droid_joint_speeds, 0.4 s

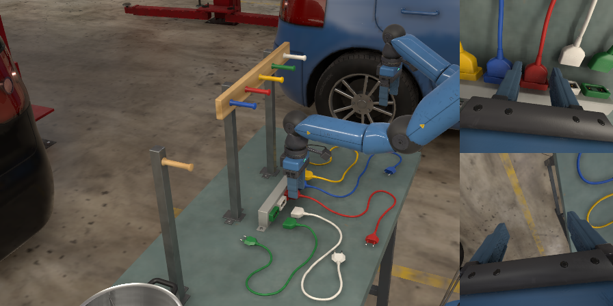R joints 16 21 94 0 -115 -16, 531 -341 158, 0 0 -100, 0 100 0, 94. L joints -2 32 57 0 -89 9, 617 194 50, -1 0 -100, -11 99 1, 46. Torso joints 766. Base. Camera -31 1432 980, 51 -71 -49, -83 -55 -6

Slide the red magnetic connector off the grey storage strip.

[0.00, 0.01, -0.02, 0.00, 0.01, 0.00, 0.00, -0.01, 0.04, -0.18, 0.00, 0.14, 0.01, 0.51, 0.000, 0.000, 0.000, 0.000]
